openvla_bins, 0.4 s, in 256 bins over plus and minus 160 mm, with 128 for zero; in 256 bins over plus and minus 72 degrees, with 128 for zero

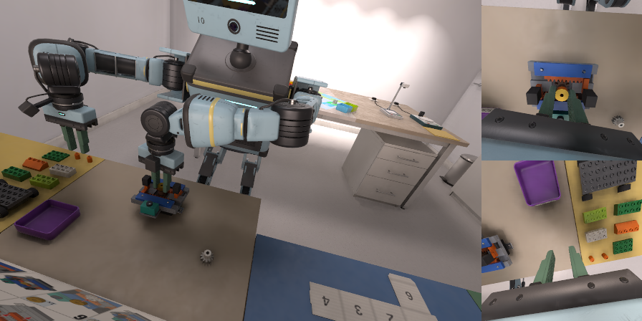R -459 -38 627, -17 84 51, -97 -24 7, 28. L -229 72 641, -18 83 52, 92 33 -21, 23. Base. Camera 514, 17 -84 -52

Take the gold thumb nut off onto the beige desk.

128 128 128 128 128 128 65 128 128 128 142 60 85 0 128 128 128
